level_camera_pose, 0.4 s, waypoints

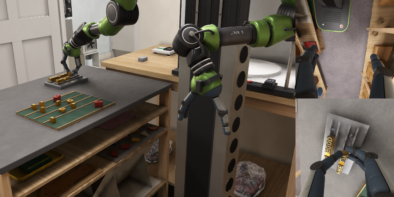R -394 464 1610, -15 98 15, 96 18 -21, 9, tips 0 -14 146, 12 10 146, -12 15 147. L 162 394 846, 0 100 0, 73 0 -68, 126, tips 0 75 145, 12 -74 147, -12 -74 147. Base. Camera 533, 0 36 93, 100 0 0
R402616652485598515596518479009t500500500i500500500m500500500 L540599461500600500573500432126t500500500i500500500m500500500 B500500500

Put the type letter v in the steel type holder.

R402619652485598515596518479000t500504499m500494498 L540599462
